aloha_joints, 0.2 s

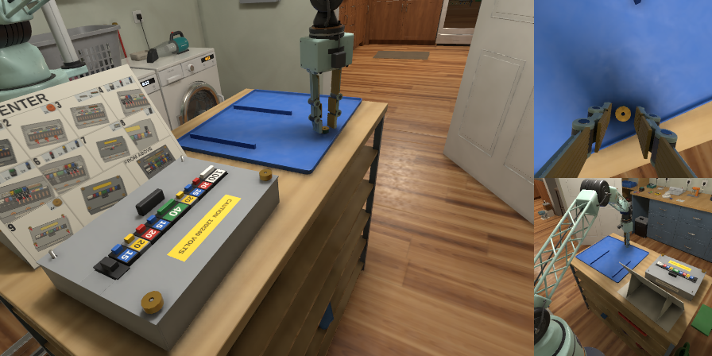R joints -20 64 62 0 55 50, 983 340 921, 0 0 -100, 50 87 0, 42. Torso joints 220. Base. Camera 1305 -487 1312, -46 69 -55, 86 51 -9
[-0.343, 1.113, 1.077, 0.000, 0.953, 0.867, 0.24, 0.220, 0.000, 0.000, 0.000]

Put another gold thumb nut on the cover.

[-0.344, 1.117, 1.084, -0.005, 0.938, 0.871, 0.24, 0.220, 0.000, 0.000, 0.000]
